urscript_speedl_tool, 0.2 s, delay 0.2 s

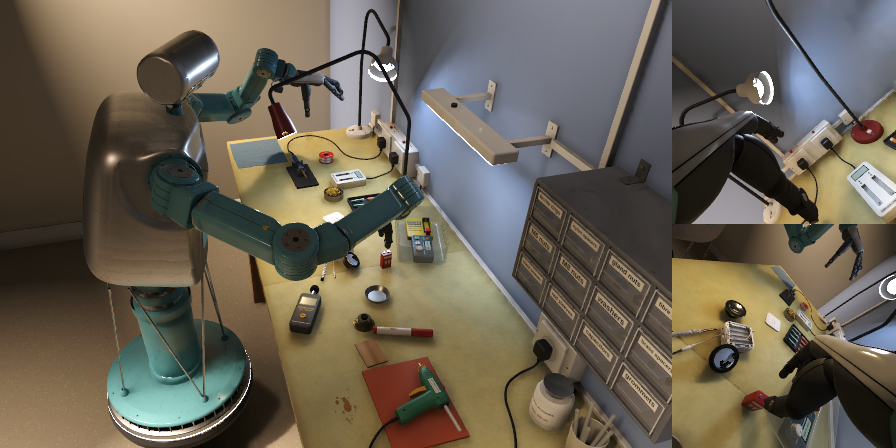R 128 820 1116, 7 100 4, -25 -2 97, 20, tips 15 22 125, 15 71 126, 6 43 74. L -34 655 1589, 37 92 10, -89 39 -25, 96, tips 15 12 123, 21 -106 124, 4 -106 125. Camera 910, 0 57 82, 100 0 0

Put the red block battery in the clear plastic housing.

speedl(in_tool([0.014, -0.005, 0.002, 0.00, -0.01, -0.13]), a=5) # right
rq_move(203) # right
set_thumb([0.000, 0.000, 0.000]) # right
set_index([0.000, 0.000, 0.000]) # right
set_middle([0.000, 0.000, 0.000]) # right
speedl(in_tool([0.000, 0.000, 0.000, 0.00, 0.00, 0.00]), a=5) # left
rq_move(0) # left
set_thumb([0.000, 0.000, 0.000]) # left
set_index([0.000, 0.000, 0.000]) # left
set_middle([0.000, 0.000, 0.000]) # left
